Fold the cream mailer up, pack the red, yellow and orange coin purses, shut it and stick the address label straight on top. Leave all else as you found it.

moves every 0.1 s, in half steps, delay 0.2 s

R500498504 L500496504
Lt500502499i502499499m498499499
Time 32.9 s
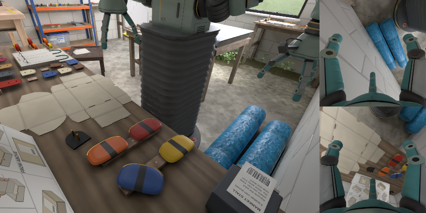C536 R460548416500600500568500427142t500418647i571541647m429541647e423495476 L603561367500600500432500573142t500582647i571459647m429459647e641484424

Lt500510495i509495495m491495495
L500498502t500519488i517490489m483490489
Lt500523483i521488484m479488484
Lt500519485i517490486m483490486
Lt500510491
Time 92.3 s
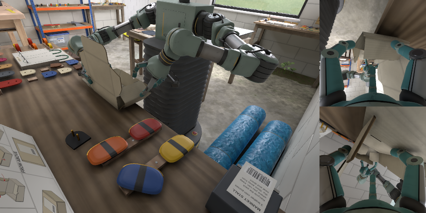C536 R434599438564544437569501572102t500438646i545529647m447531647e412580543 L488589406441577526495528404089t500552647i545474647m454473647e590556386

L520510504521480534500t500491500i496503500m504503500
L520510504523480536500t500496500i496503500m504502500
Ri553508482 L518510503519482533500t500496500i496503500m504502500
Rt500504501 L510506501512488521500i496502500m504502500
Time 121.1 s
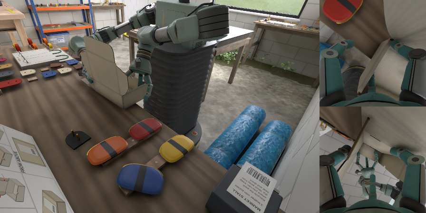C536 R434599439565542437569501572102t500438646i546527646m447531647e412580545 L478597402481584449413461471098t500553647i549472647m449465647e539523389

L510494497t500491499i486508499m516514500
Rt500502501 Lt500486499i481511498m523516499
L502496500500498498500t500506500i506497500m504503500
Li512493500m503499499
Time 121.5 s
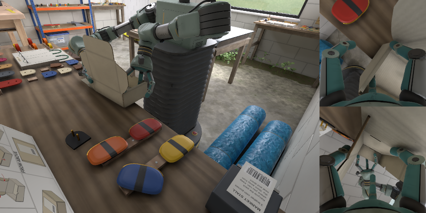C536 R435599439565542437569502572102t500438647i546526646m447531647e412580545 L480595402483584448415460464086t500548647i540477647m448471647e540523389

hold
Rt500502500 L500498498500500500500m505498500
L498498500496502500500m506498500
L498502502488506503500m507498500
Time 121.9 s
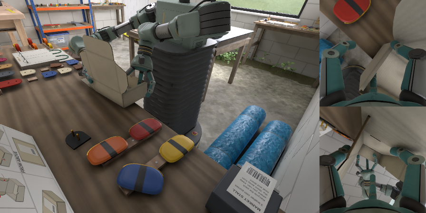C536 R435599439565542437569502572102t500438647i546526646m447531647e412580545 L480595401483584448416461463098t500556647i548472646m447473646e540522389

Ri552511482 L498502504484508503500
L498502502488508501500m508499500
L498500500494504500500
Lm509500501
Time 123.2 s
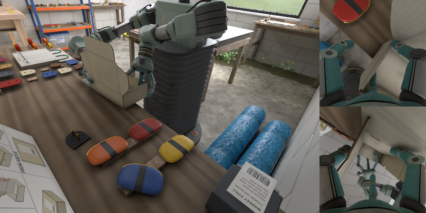C536 R435599439565542437569502572102t500437647i546526646m447531647e412580545 L480597403484583447415461465095t500557647i548472646m452475647e538524389

L506528500m506493499
Rt500502500 Lt500494501m504492500
Lt500491501m501491500
Lt500489501m500491500
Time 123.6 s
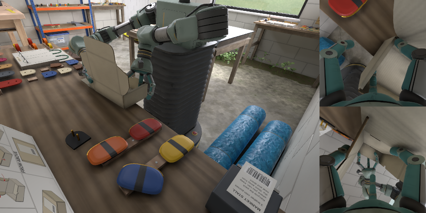C536 R435599440565542437569502572103t500437647i546526646m447531647e412581545 L480600404485586452413465464096t500563646i548472646m457476646e539526389

Lt500489501m499491500
L510506495507498489500t500488501m499492500
L510496495516500479500t500487501m499492500
L508486495526502470500t500486501m499494500
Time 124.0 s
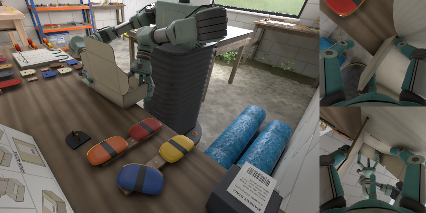C536 R435599439565542437569502572102t500437647i546526646m447531647e412580545 L480600404486587452413466465098t500562646i548472646m454472646e538526389

L508480497527504466500t500485500
Rt500502500 L506478502518506475500t500486500
L508478505497508492500m504499500
Ri551512483 L509478509479508510500m507501500
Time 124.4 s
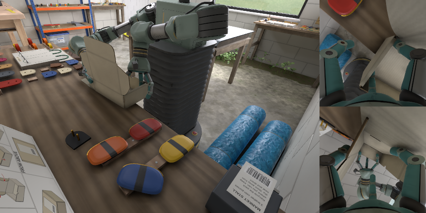C536 R435599439565542437569502572102t500437647i546526646m447531647e412580545 L480598404498593464408485465100t500556647i548472646m448467647e538523390

L515480509472502522500m509502500
L517484507478494524500t500496499m511502500
L518492501492486521500t500499500m512502500
L514500497503484510500t500502500m513501500
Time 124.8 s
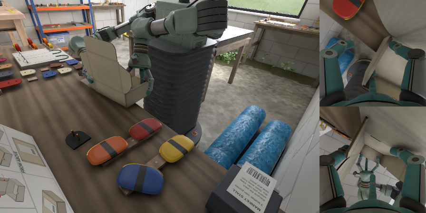C536 R435599439565542437569502572102t500437647i546526646m447531647e412580545 L481594405490588453409473469095t500548647i548472646m445469646e538520390

L508506495510488501500t500507500m514501500
L504508496513494493500t500508500m515501500
L500508496513500489500m515502500
L500506496511500489500m515501500
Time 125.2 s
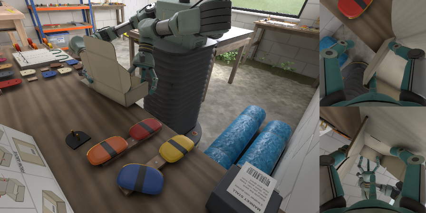C536 R435599439565542437569502572102t500437647i546526646m447531647e412580545 L483594405489588454413470462096t500552647i548472646m447471646e541522389

L500504498507502491500t500502500m516501500
Lt500502500
Lt500502500m516501500
Ri551513483 Lt500502500
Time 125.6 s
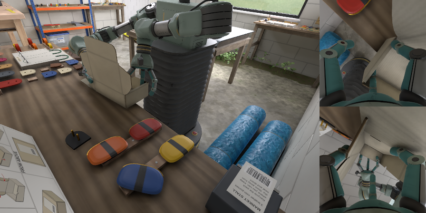C536 R435599439565542437569502572102t500437647i546526646m447531647e412580545 L483595405493591459412476460097t500556646i548472646m449472646e541523389

hold
Lm516500499
L502502500506502494500m516500499
L504506502509500491500t500502501m517500499
L504512504511500489500m517499499
Rt500501500 L504518506511498489500
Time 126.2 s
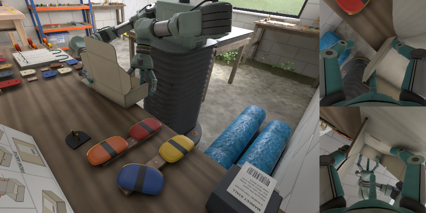C536 R435599439565542437569502572102t500437647i546526646m447531647e412580545 L483595405494592461412477459097t500557646i548472646m450473647e541523389

L504524506513498489500t500500501
L504528506513498489500
L506528504t500497501m512497498
L506528502511502487500t500496501m510496498
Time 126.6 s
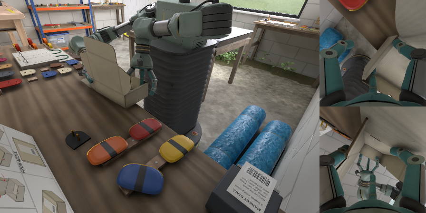C536 R435599439565542436569502572103t500436646i546526646m447531647e412581545 L483596406496593464413479455096t500560646i548472646m454474647e541524388

Lt500494502m509495499
Lm508495499
Rt500503501 Lt500492502m507495500
Lm506495499
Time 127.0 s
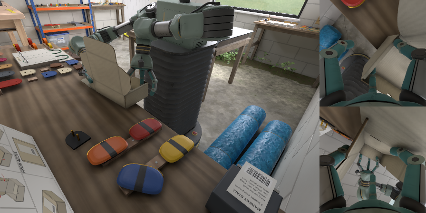C536 R435599439565542437569502572103t500436646i546526646m447531647e412581544 L483596406494594466414478454096t500561646i548472646m456474646e542525388

L506524502t500491501m505495499
L504508502505496492500t500490501m504495499
Rt500502500 L502488502504488498500m503495500
Ri551513483 L502470502510478499500t500489501m502495500
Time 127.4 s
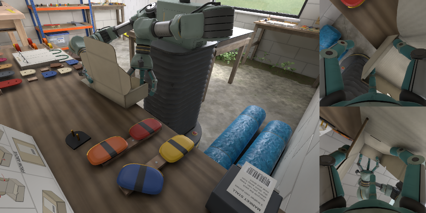C536 R435599439565542436569502572102t500437647i546526646m447531647e412581545 L483596406494594466414478454096t500560646i548472646m456473646e542525388

Ri551513483 L504456504520472498500t500489501i499501500m503498500
L501456508526468498500t500497500m503498500
L495464512526464500500i497502500m502504500
L481478518522462502500t500502499i496502500m499506500
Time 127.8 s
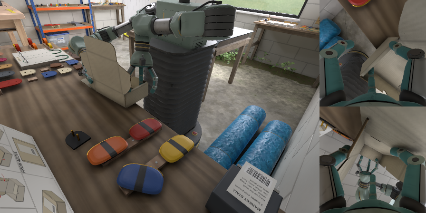C536 R434599439565543437569502572102t500438647i546527646m447531647e412580545 L483590407498596474423482439088t500548648i548472646m458468646e544523388

L474486522518458505500t500498499m500507500
Rt500500499 L468492525514458505500i495503500m501505500
L468494527515458507500t500497500m503504500
L468498525513458507500t500488499i485509499m515510498
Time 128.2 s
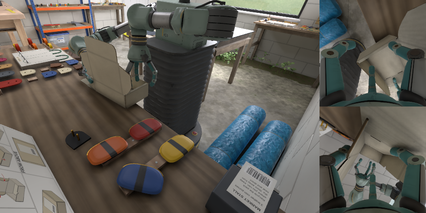C536 R434599439565543437569502572102t500438647i546527646m447531647e412580545 L480587410501599485439489422084t500548647i545474646m458474646e542525388

L468502525513456507500t500496500i496502500m504503500
L466510523514456505500t500497500i497502500m503502500
Ri551512483 L463520519514458503500t500502501m497498501
Rt500500501 L469542512512466503500t500501500
